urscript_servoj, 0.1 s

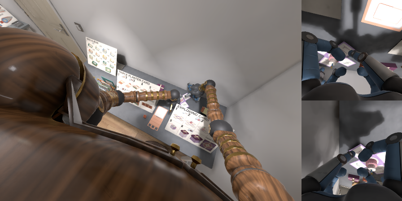R joints -3 37 -21 41 29 -65 -138, 796 -18 40, 13 31 -94, -86 51 5, 13, tips 0 2 178, 34 0 132, 0 34 132, -34 0 132. L joints 50 33 -104 91 18 -73 24, 617 97 41, 29 1 -96, -82 52 -24, 13, tips 0 -2 177, 34 0 132, 0 -35 132, -34 0 132. Torso joints 651. Camera 91 33 1026, 39 23 -89, 51 -86 0
servoj([-0.0525, 0.6408, -0.3616, 0.7235, 0.5052, -1.1274, -2.4009]) # right
rq_move(239) # right
set_thumb([0.000, 0.002, 0.178]) # right
set_index([0.034, 0.000, 0.132]) # right
set_middle([0.000, 0.034, 0.132]) # right
set_ring([-0.034, 0.000, 0.132]) # right
servoj([0.8780, 0.5837, -1.8156, 1.5800, 0.3200, -1.2722, 0.4153]) # left
rq_move(238) # left
set_thumb([0.000, -0.002, 0.177]) # left
set_index([0.034, 0.000, 0.132]) # left
set_middle([0.000, -0.035, 0.132]) # left
set_ring([-0.034, 0.000, 0.132]) # left
set_torso([0.651])

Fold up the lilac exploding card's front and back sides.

servoj([-0.0861, 0.6880, -0.3762, 0.6132, 0.4726, -1.0662, -2.3769]) # right
rq_move(237) # right
set_thumb([0.000, 0.001, 0.178]) # right
servoj([0.8266, 0.5841, -1.7869, 1.5259, 0.3541, -1.2985, 0.4080]) # left
rq_move(236) # left
set_thumb([0.000, 0.000, 0.178]) # left
set_index([0.034, 0.000, 0.133]) # left
set_ring([-0.035, 0.000, 0.132]) # left
